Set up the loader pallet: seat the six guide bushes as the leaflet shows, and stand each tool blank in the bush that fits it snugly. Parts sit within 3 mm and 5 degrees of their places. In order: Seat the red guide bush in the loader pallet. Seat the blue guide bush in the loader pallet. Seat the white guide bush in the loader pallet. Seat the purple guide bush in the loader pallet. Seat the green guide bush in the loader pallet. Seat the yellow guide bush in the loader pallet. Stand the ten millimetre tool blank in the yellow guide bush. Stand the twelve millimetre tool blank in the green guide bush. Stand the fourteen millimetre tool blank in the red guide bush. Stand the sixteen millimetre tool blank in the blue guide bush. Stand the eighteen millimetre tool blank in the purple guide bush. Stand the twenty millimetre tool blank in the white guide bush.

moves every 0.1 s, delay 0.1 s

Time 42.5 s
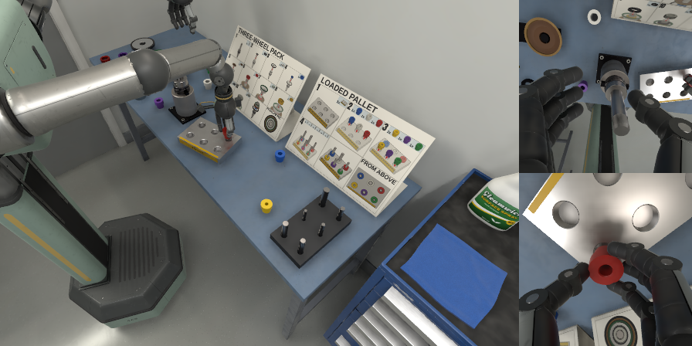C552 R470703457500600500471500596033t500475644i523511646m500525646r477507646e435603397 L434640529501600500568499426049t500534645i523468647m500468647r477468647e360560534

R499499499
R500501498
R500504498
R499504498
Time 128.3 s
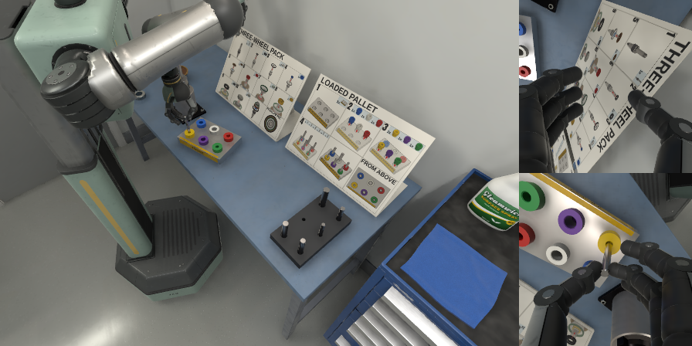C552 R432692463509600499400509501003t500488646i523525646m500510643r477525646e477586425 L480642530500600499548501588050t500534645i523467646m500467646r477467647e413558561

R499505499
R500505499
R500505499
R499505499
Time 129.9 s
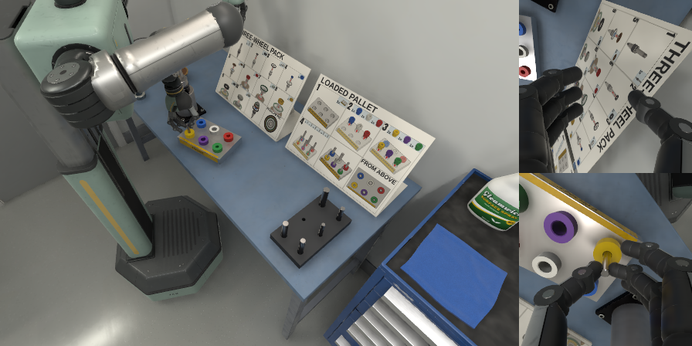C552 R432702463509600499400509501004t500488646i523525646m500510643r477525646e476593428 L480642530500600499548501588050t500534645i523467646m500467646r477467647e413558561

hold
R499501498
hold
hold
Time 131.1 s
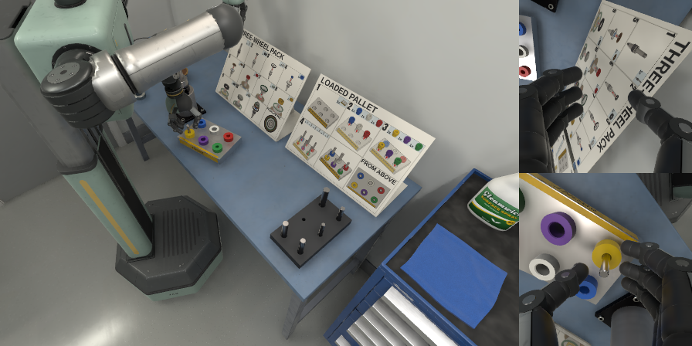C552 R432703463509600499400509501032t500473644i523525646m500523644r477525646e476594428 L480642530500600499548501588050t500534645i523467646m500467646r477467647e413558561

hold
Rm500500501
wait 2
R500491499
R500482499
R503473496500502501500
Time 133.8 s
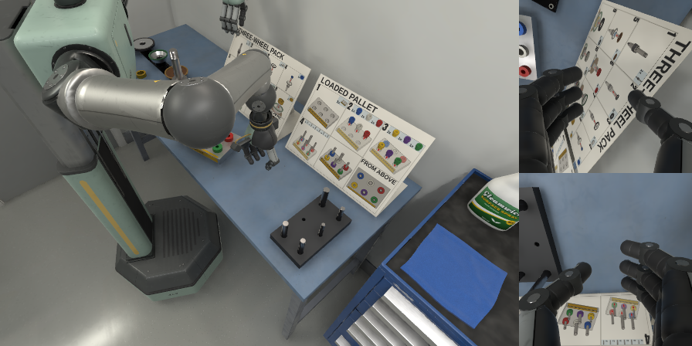C552 R504677394503600500437502577030t500475645i523525646m500523646r477525646e475578331 L480641530500600499548501588050t500534645i523467646m500467646r477467647e413558561

R539498462500513500500e495505491
R538500463500513500500e499508495
R537502464500513500500
R538505463500512500500
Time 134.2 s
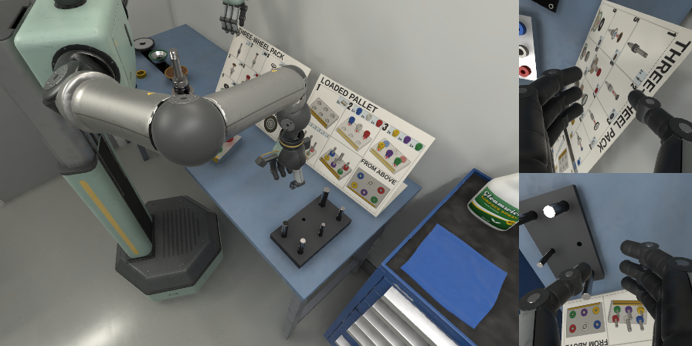C552 R521677376502600500454501589030t500475645i523525646m500523646r477525646e472581325 L480642530500600499548501588050t500534645i523467646m500467646r477467647e413558561

R537509464500511500500
R535516467500510500500
R531522470500509500500
R522527478499508500500
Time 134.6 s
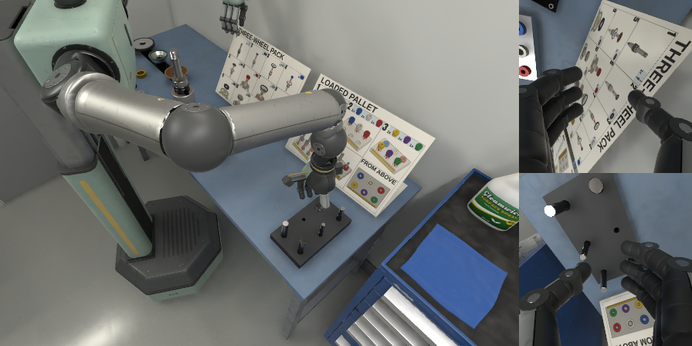C552 R538682361501600501470500596030t500475645i523525646m500523646r477525646e475585327 L480641530500600499548500588050t500534645i523467646m500467646r477467647e413558561

R512528488499505499500
R505528494500503499500
R501525498500502500500e506520505
R499521501e505520504
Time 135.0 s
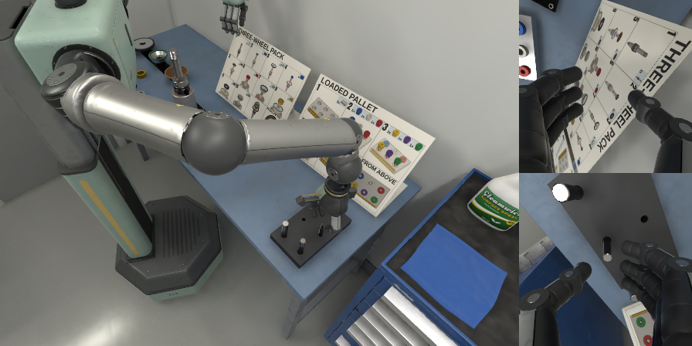C552 R545694353500600500479500598030t500475645i523525646m500523646r477525646e479593331 L480642530500600499548500588050t500534645i523467646m500467646r477467647e413558561

R498516501500500500500
R499508500
R499501501
hold
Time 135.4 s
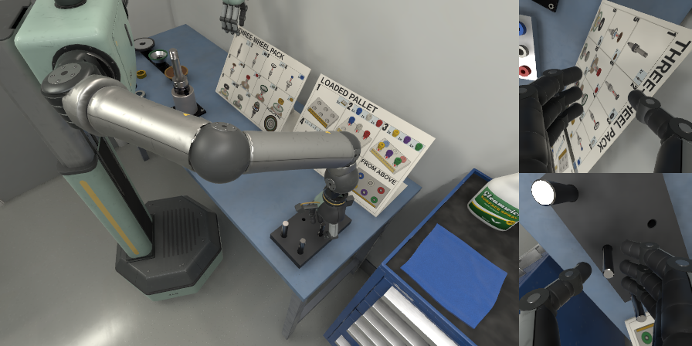C552 R545702353500600500480500598030t500475645i523525646m500523646r477525646e480598332 L480641530500600499548500588050t500534645i523467646m500467646r477467647e413558561

hold
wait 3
R499499501
hold
hold
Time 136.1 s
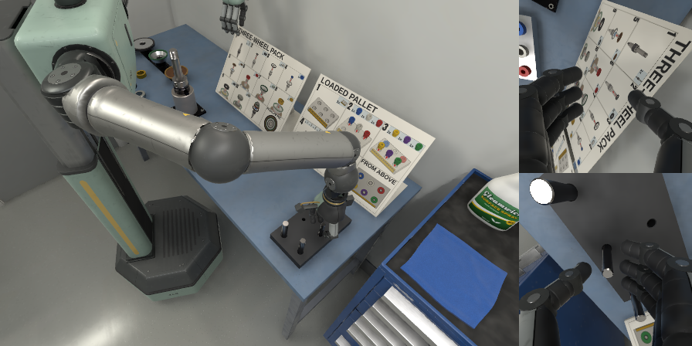C552 R545702354500600500480500598030t500475645i523525646m500523646r477525646e480598332 L480641530500600499548500588050t500534645i523467646m500467646r477467647e413558561

hold
R498498500
R497498500
hold
R498499500
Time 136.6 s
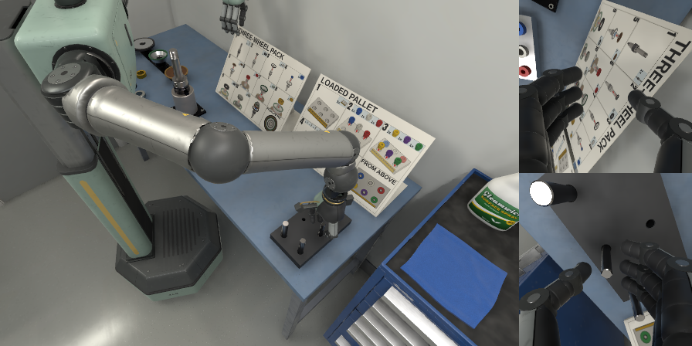C552 R544701354500600500480500598030t500475645i523525646m500523646r477525646e480598332 L480641530500600499548500588050t500534645i523467646m500467646r477467647e413558561

hold
hold
Rt500512500m500489499
Rm500483494
Rm500483494
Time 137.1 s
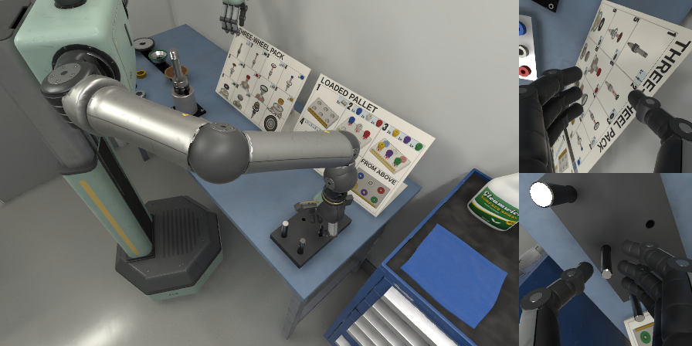C552 R544701354500600500480500598020t500480645i523525646m500518646r477525646e480598332 L480641530500600499548500588050t500534645i523467646m500467646r477467647e413558561

Rm500484494
Rt500505499m500485493
Rt500508499m500484492
Rt500511497m500484491
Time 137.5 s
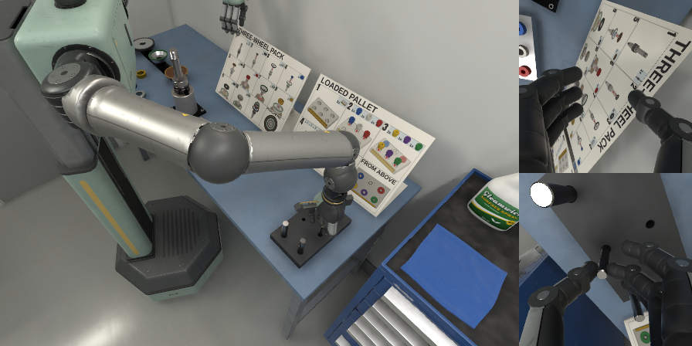C552 R544701354500600500480500598006t500484646i523525646m500508643r477525646e480598332 L480641530500600499548500588050t500534645i523467646m500467646r477467647e413558561

Rt500515496
Rt500517494
Rt500519492
hold
hold
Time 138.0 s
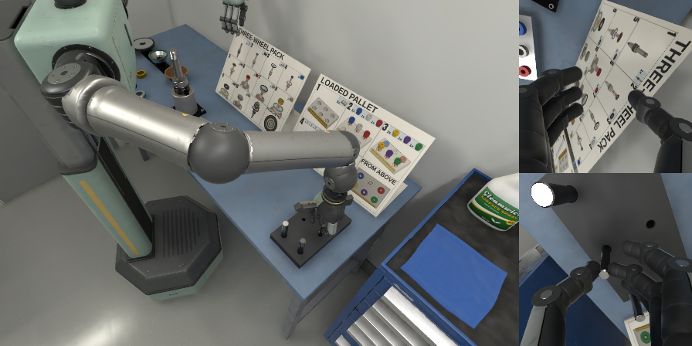C552 R544701354500600500480500598006t500486646i523525646m500510643r477525646e480598332 L480641530500600499548500588050t500534645i523467646m500467646r477467647e413558561

R499491500
R498483500
R497474502500499500500
R494469504500497500500
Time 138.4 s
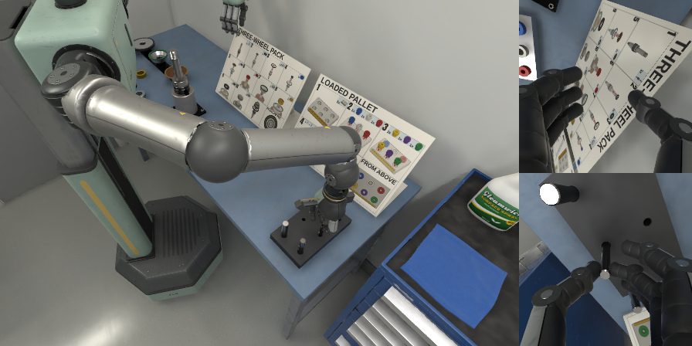C552 R544697354500600500479500598006t500487646i523525646m500511643r477525646e479597331 L480642530500600499548500588050t500534645i523467646m500467646r477467647e413558561

R487466513500495500500
R478467522500493500500
R470472530500491500500
R465479534500490501500
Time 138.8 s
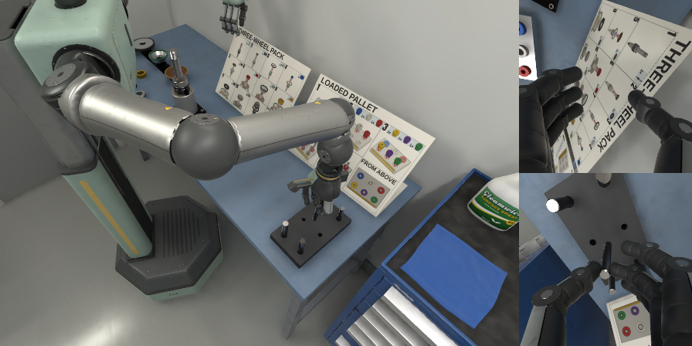C552 R538683361501600500471500596006t500487646i523525646m500511643r477525646e476590327 L480641530500600499548501588050t500534645i523467646m500467646r477467647e413558561

R464484537500489501500e497484501
R463488538500488500500e499480506
R462491539500488501500e502486508
R461493539500487501500e505492510
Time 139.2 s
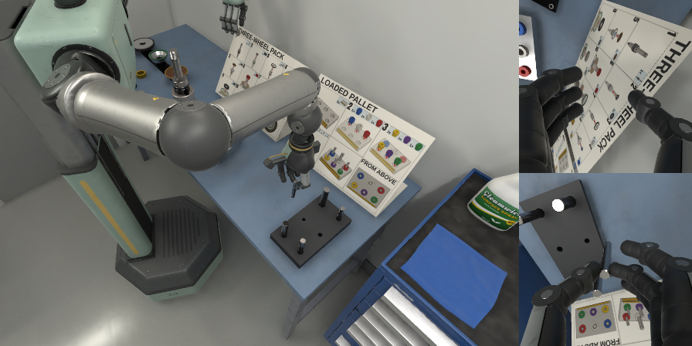C552 R522677378501600500454500589006t500487646i523525646m500511643r477525646e474583326 L480642530500600499548501588050t500534645i523467646m500467646r477467647e413558561

R462494538500487500500e506494511
R461495539501486501500e508494515
R461495539501486501500e509488522
R462495539500487500500e510482527
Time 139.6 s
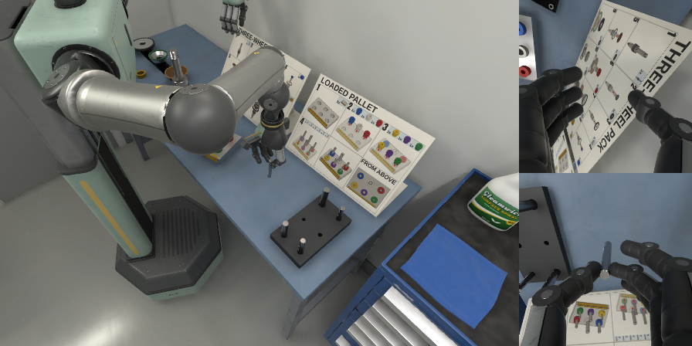C552 R505675395500600500437500578006t500487646i523525646m500511643r477525646e476580331 L480642530500600499548501588050t500534645i523467646m500467646r477467647e413558561

R461497539500486500500e511485531
R461498539501486501500e512492532
R461499539501487501500e512494535
R462500538500488501500
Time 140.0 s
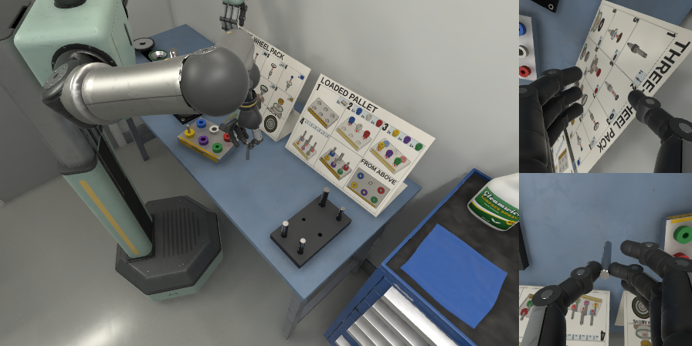C552 R488673413500600500422500563006t500487646i523525646m500511643r477525646e481573344 L480642530500600499548501588050t500534645i523467646m500467646r477467647e413558561

R462502538500488500500
R463505538501488500500
R462510538501488501500
R465516535500490501500
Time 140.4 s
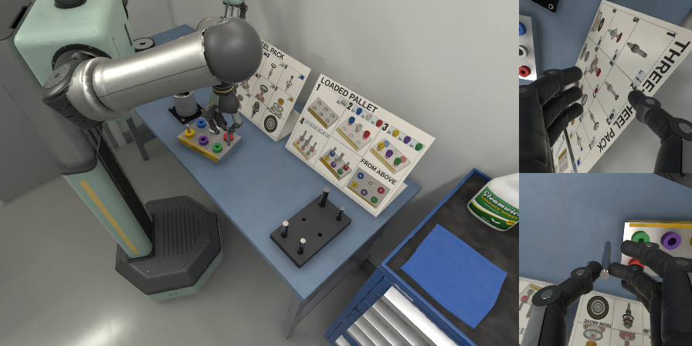C552 R472676431500600500412500547006t500487646i523525646m500511643r477525646e486572363 L480642530500600499548501588050t500534645i523467646m500467646r477467647e413558561

R472522528500492500500e506513546
R479524520501493500500e504515535
R487522510501495500500e503515522
R495516503501497500500
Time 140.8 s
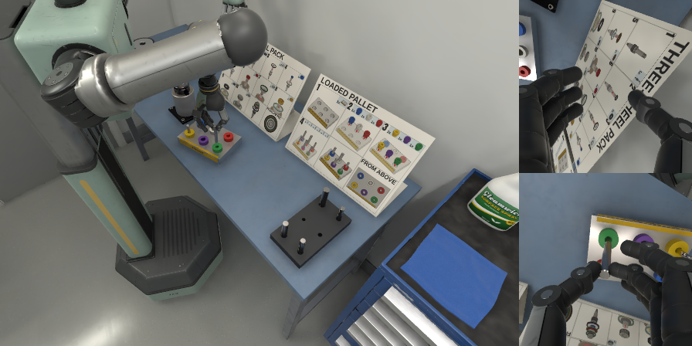C552 R461686443500600499407500536006t500487646i523525646m500511643r477525646e489577384 L480642531500600499548501588050t500534645i523467646m500467646r477467647e413558561

R498509500
hold
hold
hold
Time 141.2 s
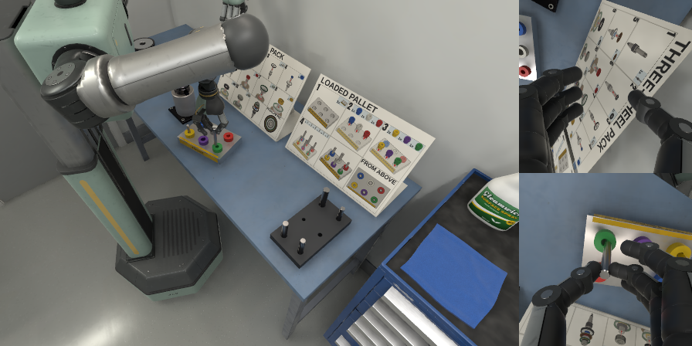C552 R460689443500600500406500534006t500487646i523525646m500511643r477525646e490581387 L480642530500600499548501588050t500534645i523467646m500467646r477467647e413558561

hold
hold
R500499497
hold
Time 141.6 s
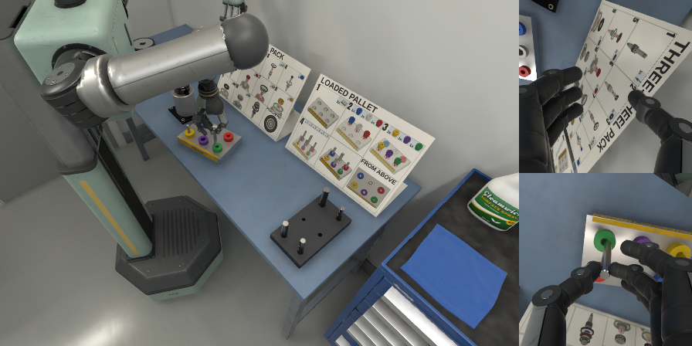C552 R460689443500600500406500534006t500487646i523525646m500511643r477525646e490581387 L480642530500600499548501588050t500534645i523467646m500467646r477467647e413558561

hold
hold
R500500499
R501502499
R502504498
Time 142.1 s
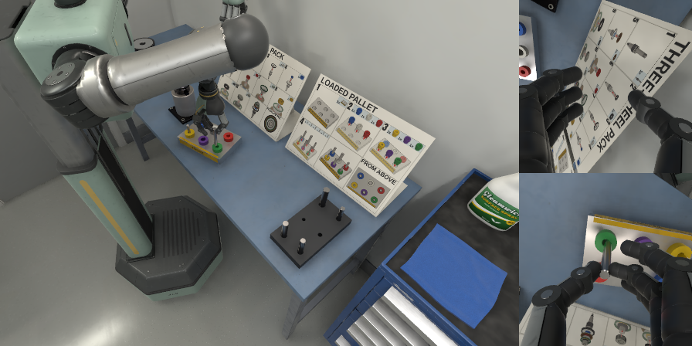C552 R461689443500600500406500534006t500487646i523525646m500511643r477525646e490581386 L480642530500600499548501588050t500534645i523467646m500467646r477467647e413558561

R502504498
R500504499
R499505499
R499505499
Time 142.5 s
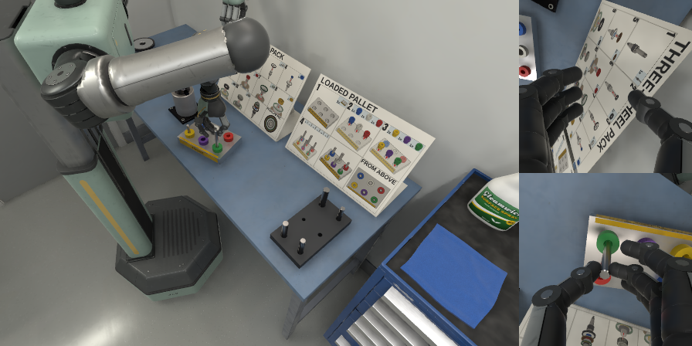C552 R461692443500600500406500534006t500487646i523525646m500511643r477525646e490582386 L480642530500600499548501588050t500534645i523467646m500467646r477467647e413558561

R499505499
R498505499
R498504499
R498504500
